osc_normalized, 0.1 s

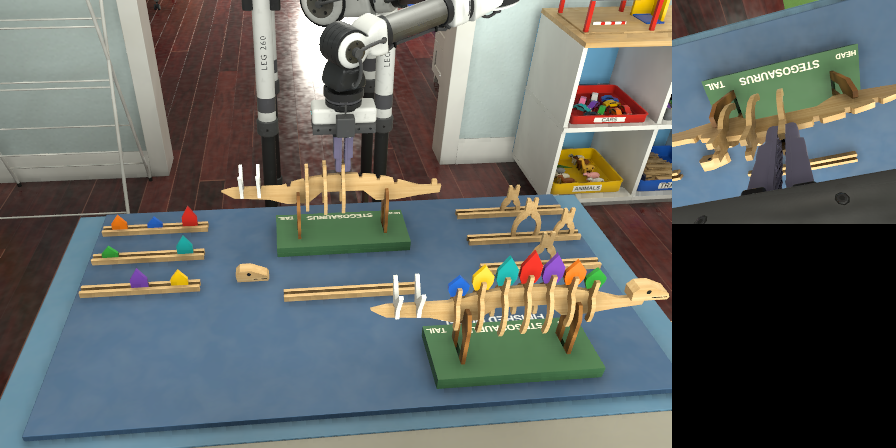R 618 -4 182, 0 0 -100, -1 100 0, 5. Base. Camera 1569 -99 739, -81 7 -59, 8 100 1

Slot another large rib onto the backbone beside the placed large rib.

[0.000, 0.000, 0.000, 0.000, 0.000, 0.000, 0.63, 0.000, 0.000, 0.000]
